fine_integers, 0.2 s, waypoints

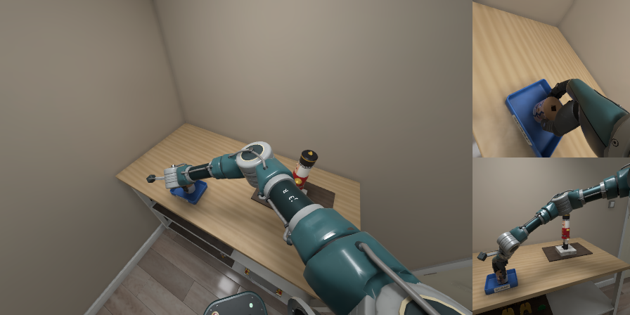R 619 116 57, -1 0 -100, 98 -18 -1, 44, tips 15 18 124, 24 76 125, 6 78 125, -10 43 56, -22 42 51. Base. Camera 134 -19 713, 67 -15 -72, -22 -97 0
61864,11624,5690,-24142,-20026,61,4437,1465,1768,12428,2409,7621,12513,634,7787,12511,-1007,4309,5569,-2180,4170,5055,0,0,0

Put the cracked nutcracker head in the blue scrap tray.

61875,11638,4911,-24142,-20028,2,2916,1623,4123,11880,2225,6419,12307,672,6588,12212,-1001,4268,5572,-2140,4170,5051,0,0,0
